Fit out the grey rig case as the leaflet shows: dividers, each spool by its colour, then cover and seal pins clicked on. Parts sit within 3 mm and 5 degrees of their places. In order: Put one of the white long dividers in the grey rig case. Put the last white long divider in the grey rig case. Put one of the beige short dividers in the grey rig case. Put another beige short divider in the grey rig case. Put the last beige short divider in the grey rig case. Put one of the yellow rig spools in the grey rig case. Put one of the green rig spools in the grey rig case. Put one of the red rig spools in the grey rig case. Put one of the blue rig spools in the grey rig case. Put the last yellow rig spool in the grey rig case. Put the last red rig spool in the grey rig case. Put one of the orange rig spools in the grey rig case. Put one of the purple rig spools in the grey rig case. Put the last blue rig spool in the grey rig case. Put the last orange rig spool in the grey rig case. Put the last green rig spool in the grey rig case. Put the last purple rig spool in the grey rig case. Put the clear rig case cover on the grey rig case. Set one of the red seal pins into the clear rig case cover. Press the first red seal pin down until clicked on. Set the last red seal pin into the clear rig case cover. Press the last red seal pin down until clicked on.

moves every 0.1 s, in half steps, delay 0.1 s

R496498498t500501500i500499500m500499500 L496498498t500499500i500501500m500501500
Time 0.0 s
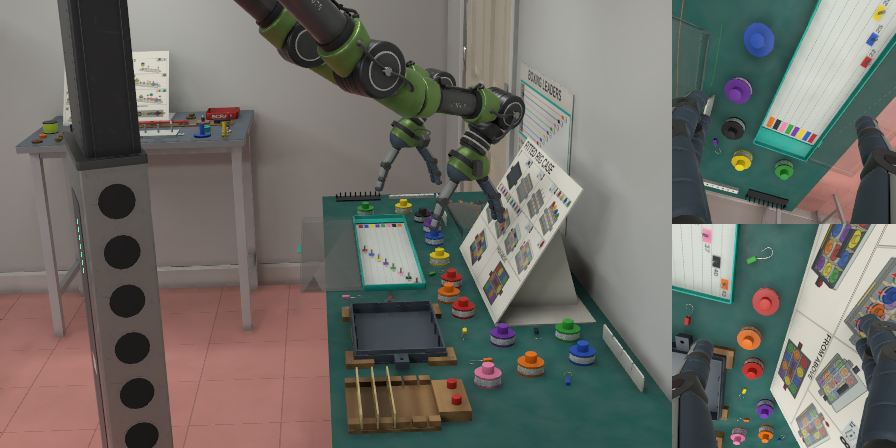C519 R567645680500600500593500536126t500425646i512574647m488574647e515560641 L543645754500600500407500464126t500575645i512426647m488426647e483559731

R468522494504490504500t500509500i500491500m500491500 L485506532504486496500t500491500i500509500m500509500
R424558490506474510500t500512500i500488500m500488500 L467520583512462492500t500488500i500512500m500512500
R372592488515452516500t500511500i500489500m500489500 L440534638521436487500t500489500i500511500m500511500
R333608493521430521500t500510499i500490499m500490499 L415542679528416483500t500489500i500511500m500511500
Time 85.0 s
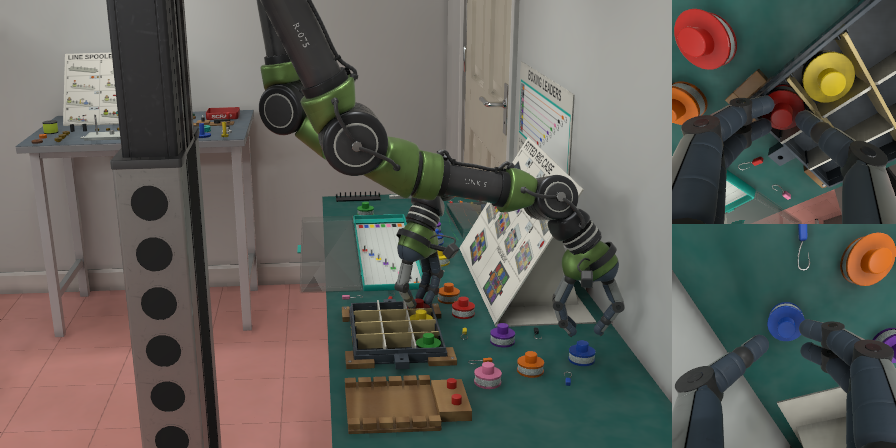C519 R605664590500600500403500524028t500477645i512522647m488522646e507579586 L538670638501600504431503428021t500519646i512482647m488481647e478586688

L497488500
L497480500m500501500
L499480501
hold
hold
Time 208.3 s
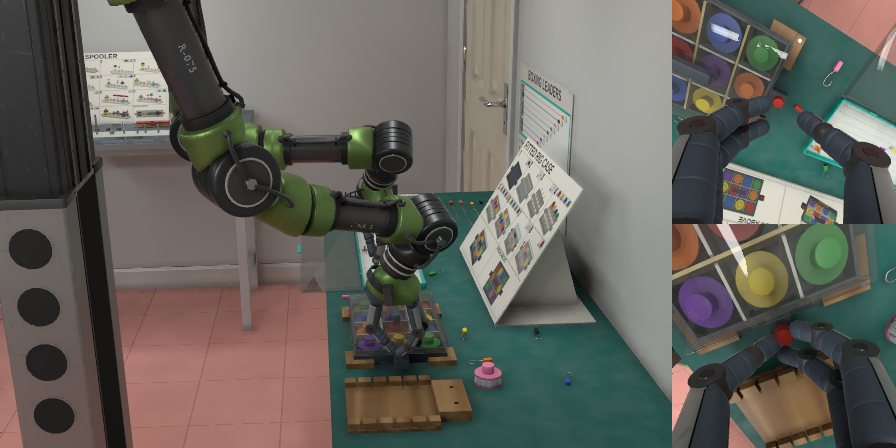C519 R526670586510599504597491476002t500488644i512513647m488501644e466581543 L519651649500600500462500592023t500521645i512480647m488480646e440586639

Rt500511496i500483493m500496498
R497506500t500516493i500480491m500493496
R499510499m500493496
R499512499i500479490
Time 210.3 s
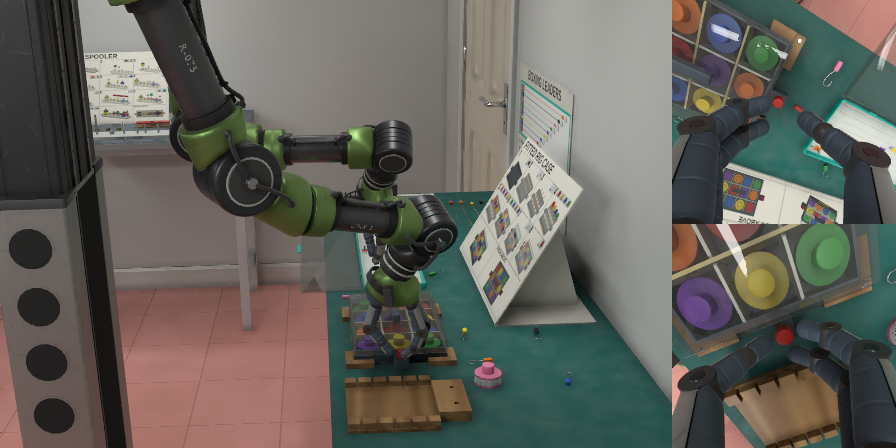C519 R526671586511599504597491476019t500480645i512520646m488512644e466581543 L519651649500600500462500592023t500521645i512480647m488480646e440586639

R499494499499500501500m500504501
R499484499497500508500
R500474500493500514500
R500468500495500518500
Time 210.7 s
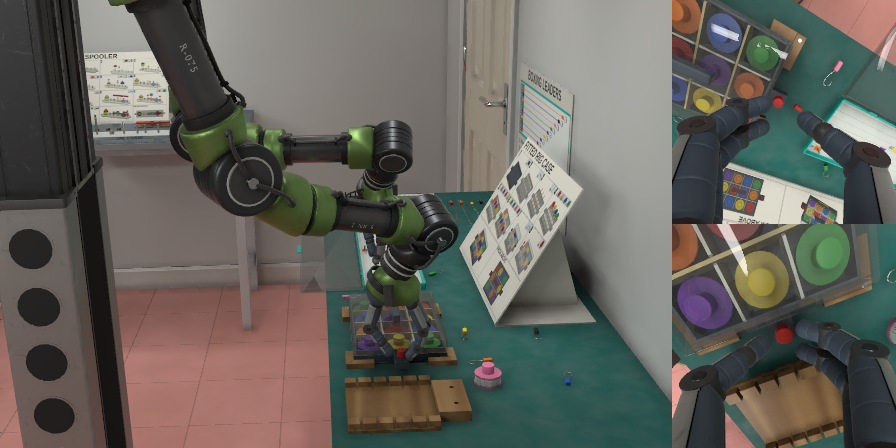C519 R526671586510599503597492476021t500480646i512519646m488518646e466581543 L519651649500600500462500592023t500521645i512480647m488480646e440586639

R506472500493502517500
R520480501
R527490500
R530496500
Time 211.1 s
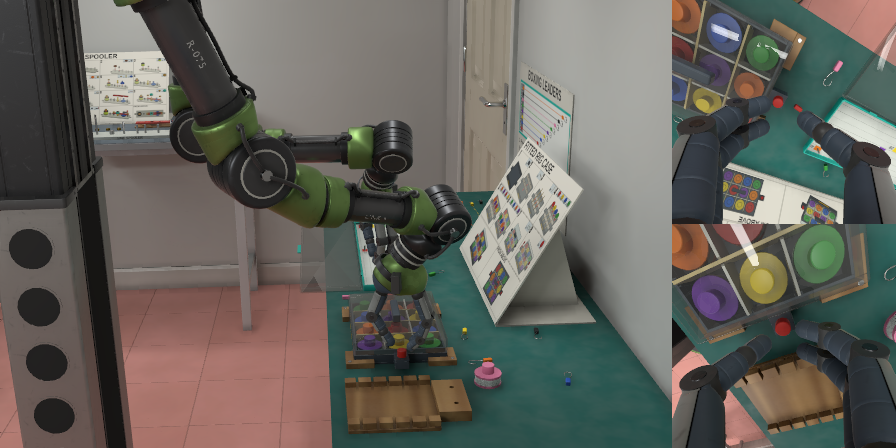C519 R527666586501600500597499476022t500480646i512519646m488519646e472579546 L519651649500600500462500592023t500521645i512480647m488480646e440586639

R524504500
R514508501
R506512500
R499514499
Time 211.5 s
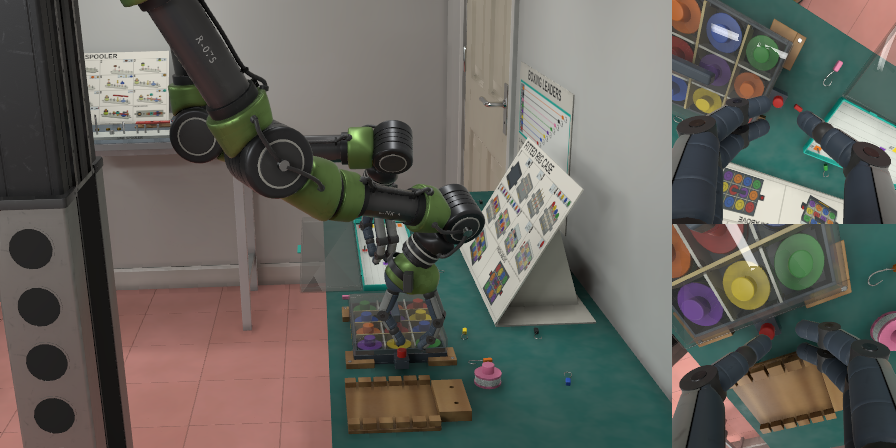C519 R531667587500600500597500475022t500480646i512519646m488519646e477576548 L519651649500600500462500592023t500521645i512480647m488480646e440586639

R499516499
R497514497
R497516497
R497518497
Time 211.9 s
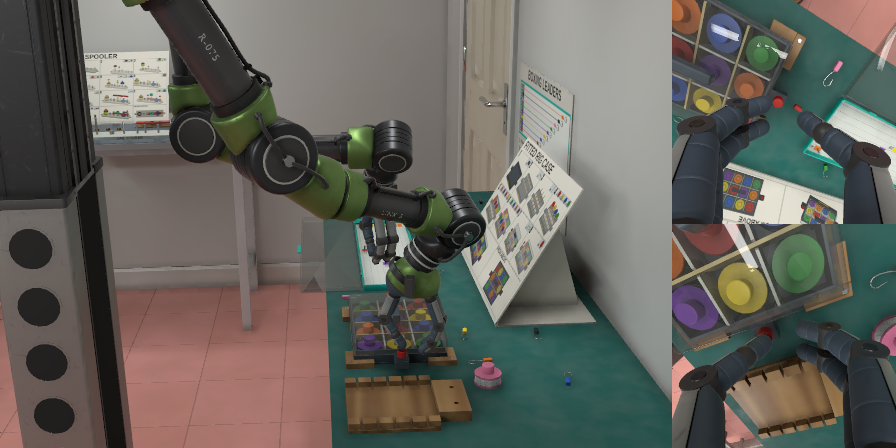C519 R531668587500600500597500475021t500480645i512519646m488519646e479575548 L519651649500600500462500592023t500521645i512480647m488480646e440586639

R497520497
R499524496t500499501
R499524496
R499524496t500498502
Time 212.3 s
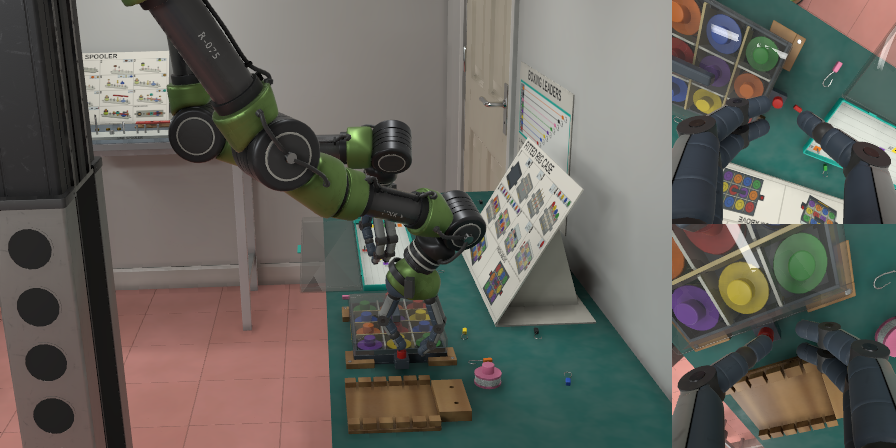C519 R531669587499600500597501476021t500481644i512519646m488519646e480574549 L519651649500600500462500592023t500521645i512480647m488480646e440586639

hold
hold
R499524496499500496500t500497503
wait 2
R501490501499500499500t500497503 L491482514t500505500i500495500m500495500
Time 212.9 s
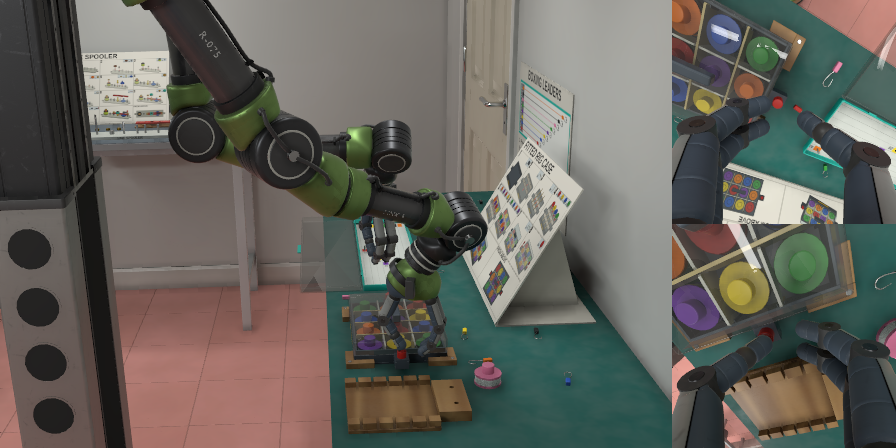C519 R531669587498600500597502476021t500481644i512519646m488519646e481574549 L519651649500600500462500592023t500521645i512480647m488480646e441586639

R508456509t500491504i500506500m500506500 L478462530t500514500i500487500m500487500
R525426528500500500500t500480503i500514500m500514500 L460434551
R544404549t500484500 L444412566
R554398564t500492498m500510500 L433400575m500496500
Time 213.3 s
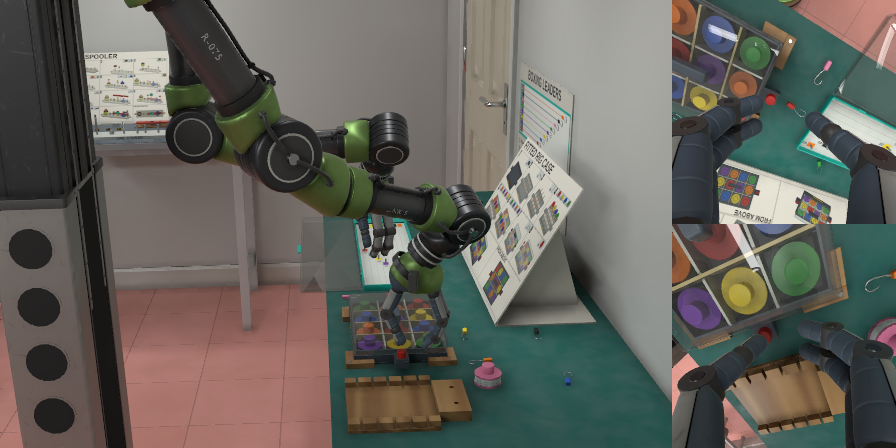C519 R533665588498600500597502476033t500473648i512523646m488523647e480575549 L517646653500600500462500592043t500531645i512471647m488471646e437587639

R561402569t500500498 L433400575
R556416563 L444416566
R548434548 L457434551
R529458530 L474458531
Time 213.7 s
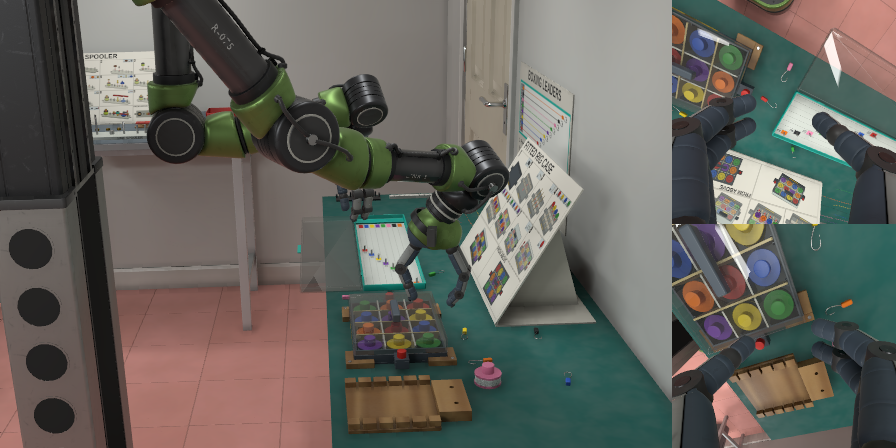C519 R542649598498600500597502476050t500465646i512533646m488533647e487568555 L507631665500600499462501592050t500534645i512467647m488467646e428586638

hold
hold
R499496499 L494496500
hold
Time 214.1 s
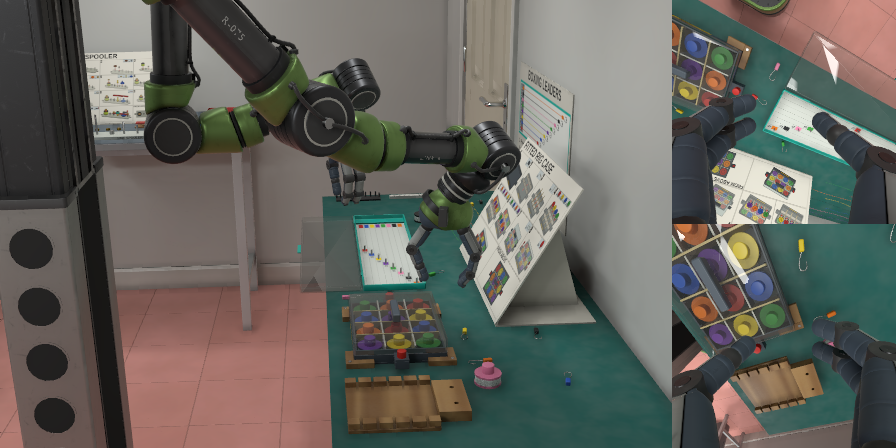C519 R546644603498600500597502476050t500465646i512533646m488533647e491565558 L504626669500600500462500592050t500534645i512467647m488467646e427586638

hold
hold
L499500499
hold
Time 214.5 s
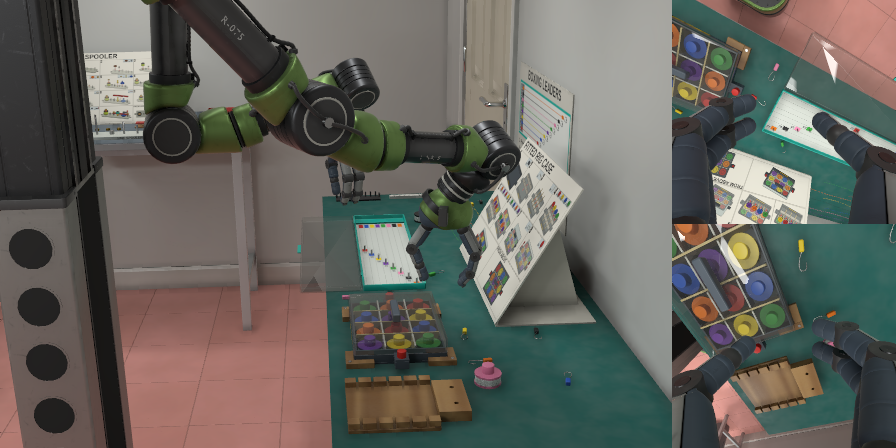C519 R546644602498600500597502476050t500465646i512533646m488533647e491564558 L504626669500600500462500592050t500534645i512467647m488467646e427586638

hold
hold
hold
hold
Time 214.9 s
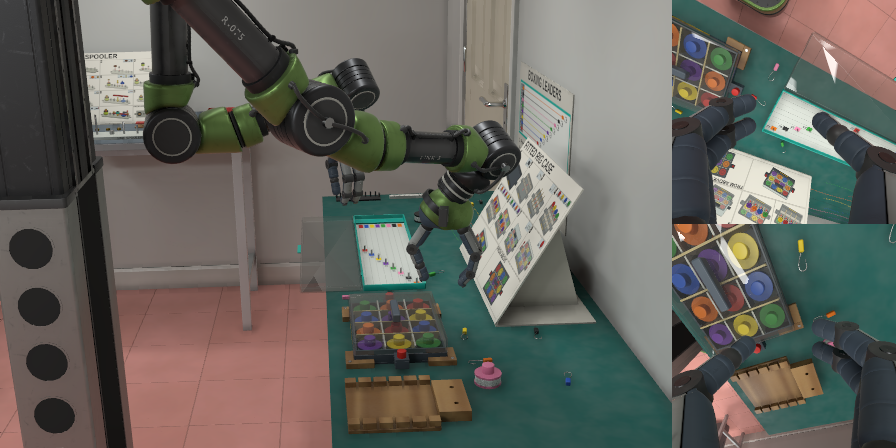C519 R546644602498600500597502476050t500465646i512533646m488533647e491564558 L504626669500600500462500592050t500534645i512467647m488467646e427586638

hold
hold
hold
hold
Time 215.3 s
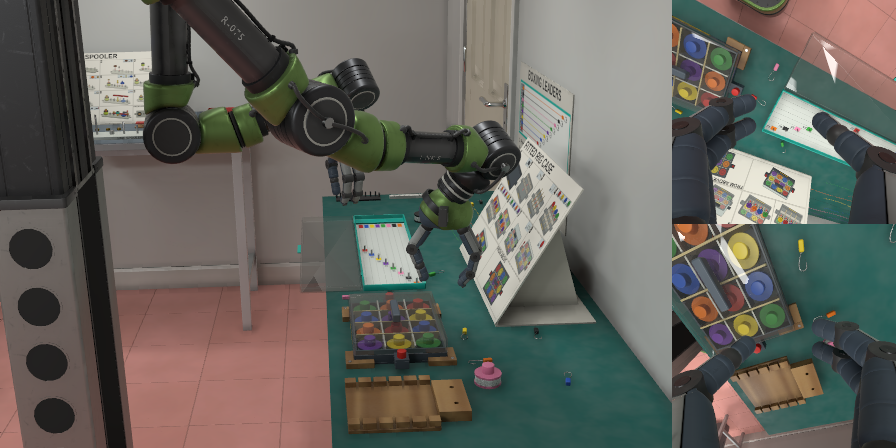C519 R546644602498600500597502476050t500465646i512533646m488533647e491564558 L504626669500600500462500592050t500534645i512467647m488467646e427586638

done
